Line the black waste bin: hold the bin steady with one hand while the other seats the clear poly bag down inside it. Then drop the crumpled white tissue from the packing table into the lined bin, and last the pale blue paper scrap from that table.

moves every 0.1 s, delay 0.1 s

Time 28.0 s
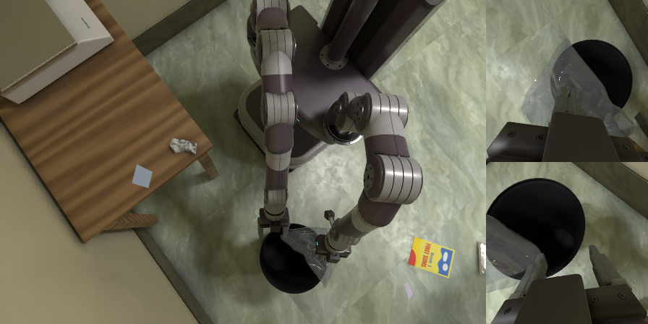C579 R525782236502582443400500496075e522686320 L566762220495592461401500511004e571647270

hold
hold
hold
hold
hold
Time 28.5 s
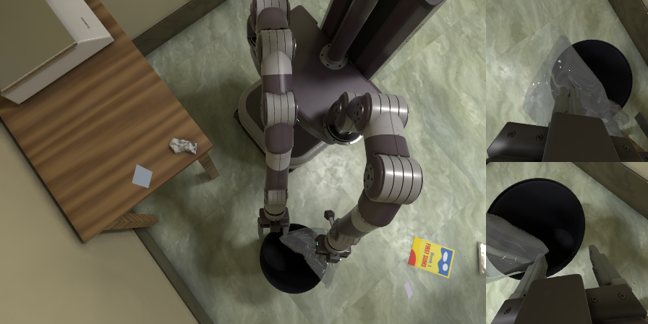C579 R525782236502582443400500496075e522686320 L566762220495592461401500511005e571647270

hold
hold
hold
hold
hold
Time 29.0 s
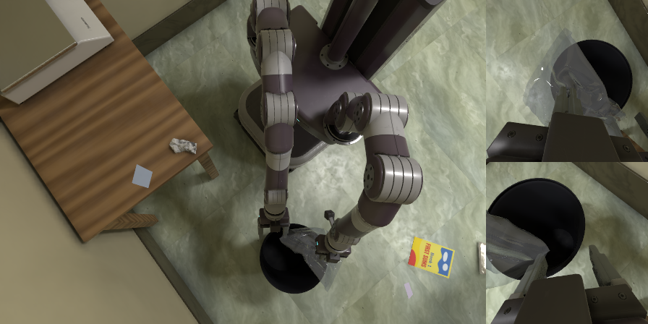C579 R525782236502582443400500496075e522686320 L566762220495592461401500511004e571647270

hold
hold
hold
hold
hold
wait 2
